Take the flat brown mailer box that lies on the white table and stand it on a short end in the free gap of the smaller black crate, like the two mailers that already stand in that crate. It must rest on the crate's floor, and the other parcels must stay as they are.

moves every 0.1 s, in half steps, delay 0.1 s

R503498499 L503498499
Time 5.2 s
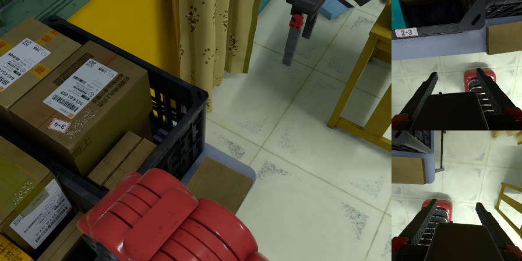C556 R553647398500600500555500583080e597585377 L484656288500600500555500583080e522591256

R500508496497500503500
R497524492492502510500
R492552488482506518500e526562530 Le498496506
R488578482471510527500e541590543 Le497496507
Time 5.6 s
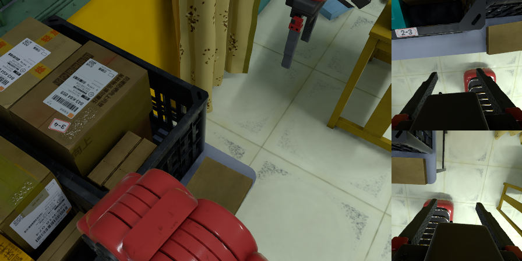C556 R552649397498600498556503583080e598587378 L484657288500600500555500583080e522591256

R487606475460512533500e554626548 Le498494506
R488622467451516540500e562660543 Le498498506
R487630458447518545500
R491630455446520547500
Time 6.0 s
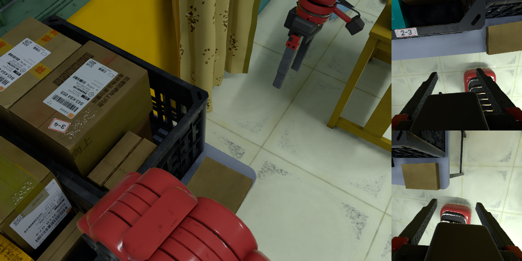C556 R550664394483596480558526577080e605605385 L484657288500600500555500583080e522591256

R493626454450522547500
R498616452454524544500
R501608451459524541500
R504600450462526539500
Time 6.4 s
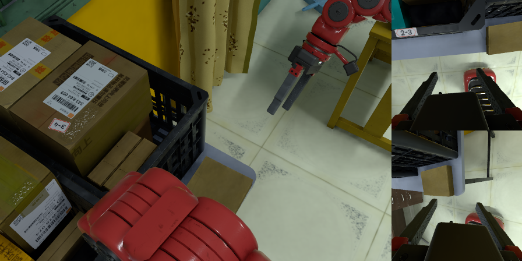C556 R548687387453577457554564555080e616636384 L484656288500600500555500583080e522591256

R504594450467528538500
R507592447470530535500
R507592440474536537500e527654381
R509594430475542539500e536658361
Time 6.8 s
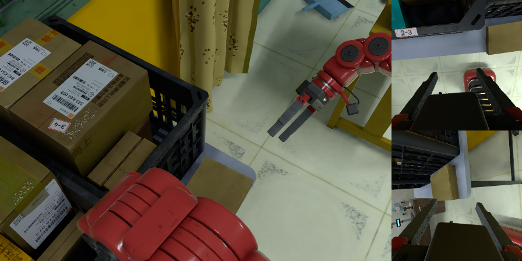C556 R549702379432556453545583533080e621662371 L484656288500600500555500583080e522591256

R504590424478544538500e534642345
R496578425480544537500
R487558436487540531500
R481540453489534526500
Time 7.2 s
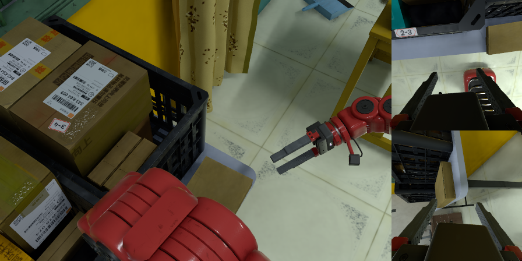C556 R549717367412534467532594512080e626686347 L484656288500600500555500583080e522591256

R484520472495522517500
hold
R498502495
R500498500500502500500
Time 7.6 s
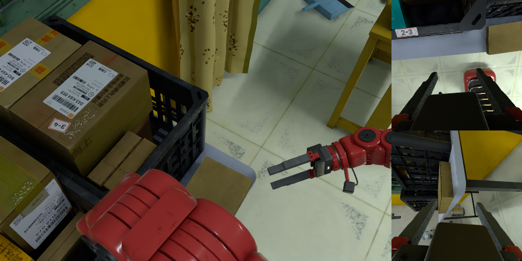C556 R547721362406524477523597506080e626692333 L484657288500600500555500583080e522591256

hold
hold
hold
hold
R503498499
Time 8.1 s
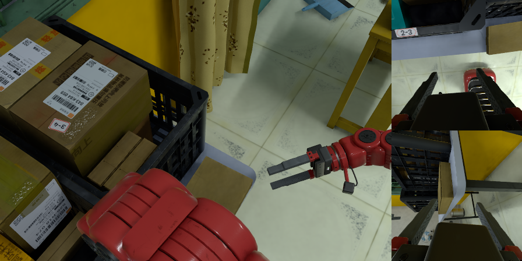C556 R547721362406524477524597506080e626692332 L484657288500600500555500583080e522591256

R503496499
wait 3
R471498492499498502500
R439498486
R411498479
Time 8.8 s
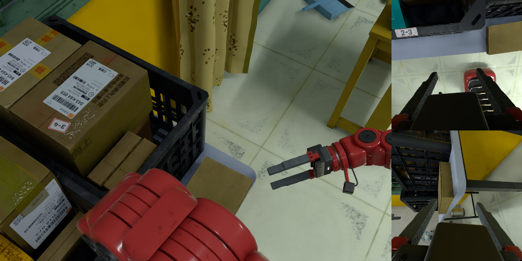C556 R546721362406524477524597506080e626692332 L484657288500600500555500583080e522591256

R405500474
R417502476
R436506478
R460510488
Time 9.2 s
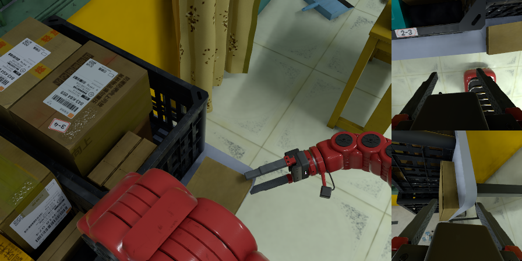C556 R531721359406523476523597505080e620690334 L484657288500600500555500583080e522591256

R479514489
R497510492
R509506489
R520502484
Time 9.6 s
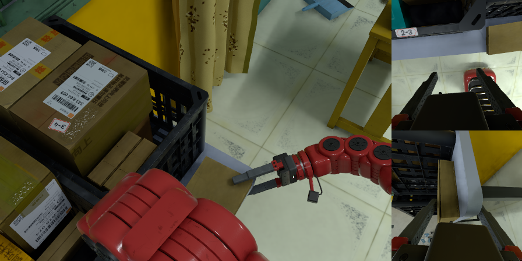C556 R526723357406523476523597506080e618690335 L484657288500600500555500583080e522591256

R528500479
R536500476
R539500475
R539500475
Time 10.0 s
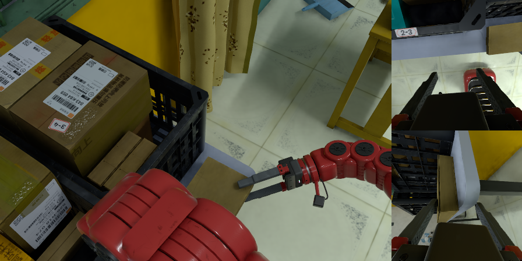C556 R529723354406523477523597505080e619691330 L484657288500600500555500583080e522591256

R535500473500496500500
R520496478500484500500
R507490488501472498500
R498486490501460498500
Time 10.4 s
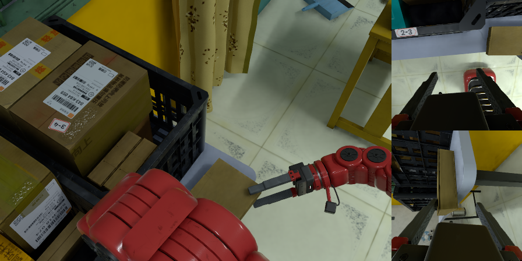C556 R534723351406523476523597506080e621692325 L484657288500600500555500583080e522591256

R496480494501458498500
R497482492501456498500
R499480493501456498500
R500482494503460499500
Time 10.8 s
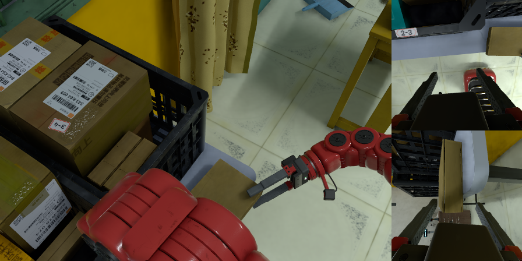C556 R533721348414524455521597511080e620689341 L484657288500600500555500583080e522591256

R503486493503462499500e495442638
R503488499501470498500e491436626
R504490502
hold
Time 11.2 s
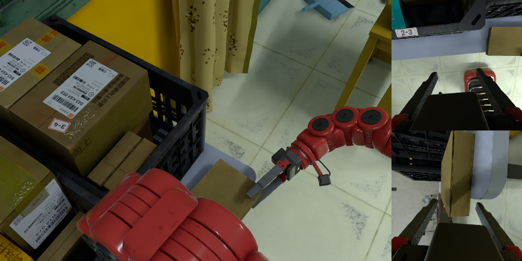C556 R533719347426524438518597517080e620682361 L484656288500600500555500583080e522591256

hold
hold
hold
hold
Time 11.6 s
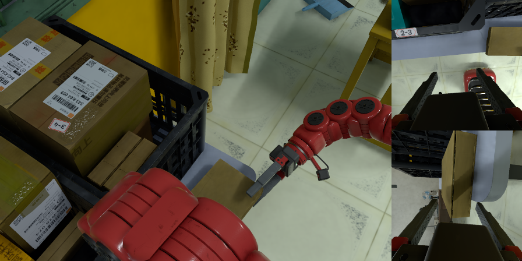C556 R533718348428525435518597517080e619678367 L484656288500600500555500583080e522591256

R503498499
R501500503500502500500
R495508513500512500500
R488514523500524500500
R482516534500534500500
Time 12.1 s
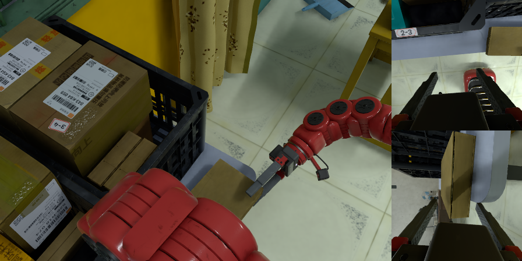C556 R533719348428525435519597517080e619679367 L484657288500600500555500583080e522591256

R481516535499534502500
R486516524499526502500
R493518512
R501512503
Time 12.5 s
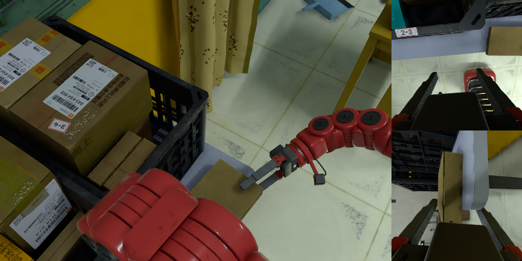C556 R529722354418525449521597513080e621684359 L484656288500600500555500583080e522591256

R509506495
R517502490
R526502485
R527502483
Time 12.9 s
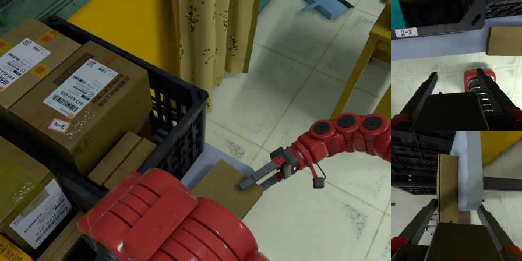C556 R530723354416524451521597512080e621686357 L484657288500600500555500583080e522591256

R523500481501496498500
R515490480501488498500
R505480476502478496500
R499468476502470496500e485450572
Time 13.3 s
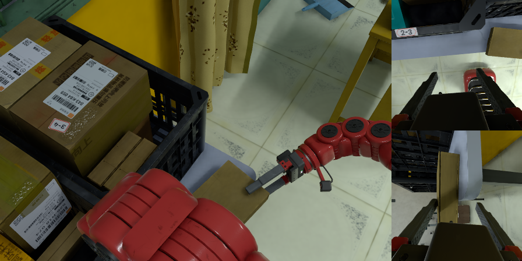C556 R533723352416524451521597513080e622688351 L484657288500600500555500583080e522591256

R498468478502470496500e485442583
R501476487e492452566
Re497472538
hold
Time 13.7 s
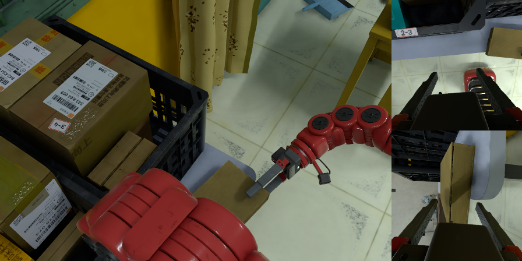C556 R533719348425526439520597516080e620681361 L484657288500600500555500583080e522591256

hold
hold
R500494500502500501460
R499494502501500503460
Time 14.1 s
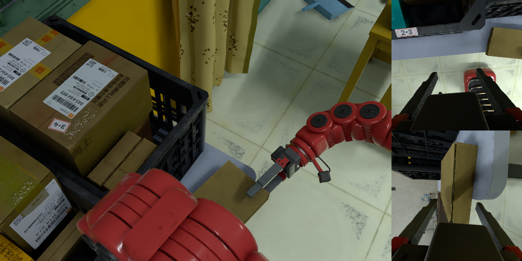C556 R533718347426526438520596517080e620680362 L484656288500600500555500583080e522591256

R499494502499500502460
R501496503499500502460
R502498501500500500460
R503496499500500500460
